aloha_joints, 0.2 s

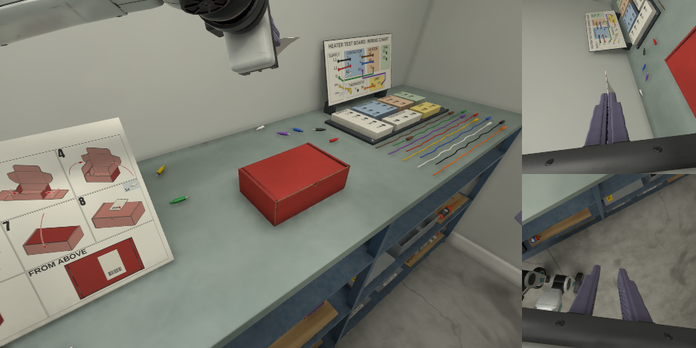R joints 131 74 -110 102 102 -103 27, 411 -419 179, 7 0 -100, 0 -100 0, 30. L joints 114 21 -83 100 49 -73 -3, 610 -17 392, 92 -24 -32, -36 -18 -91, 0. Torso joints 361. Base. Head 0 36. Camera 157 1 446, 81 0 -59, 0 -100 0
[1.988, 0.366, -1.440, 1.743, 0.851, -1.279, -0.051, 0.00, 2.283, 1.299, -1.924, 1.778, 1.787, -1.797, 0.478, 0.23, 0.361, 0.000, 0.000, 0.000, 0.000, 0.627]

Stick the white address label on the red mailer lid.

[1.915, 0.267, -1.518, 1.729, 0.681, -1.308, 0.070, 0.00, 2.284, 1.300, -1.924, 1.780, 1.788, -1.798, 0.480, 0.23, 0.361, 0.000, 0.000, 0.000, 0.000, 0.627]
